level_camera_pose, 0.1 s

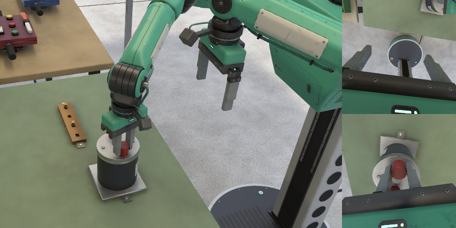R -50 762 853, -2 100 1, -72 -1 -69, 29. L 144 514 786, 0 100 0, -40 0 92, 110. Camera 914, 6 60 80, 100 -10 0
R488690463498600501428499431029 L536629446500600500460500592110

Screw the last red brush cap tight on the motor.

R488690464498600500411498454001 L536628447
